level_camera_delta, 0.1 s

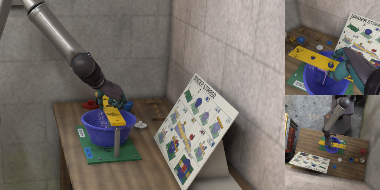R -97 597 1622, -11 92 37, 97 1 26, 41, tips 14 19 124, 23 76 125, 6 76 125, -10 43 56, -22 42 51. Base. Camera 746, 1 32 95, 100 -4 0

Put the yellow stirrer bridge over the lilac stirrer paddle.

R500504499500500499486t505544482i498475493m500477492r500499500l500500500 B500500500
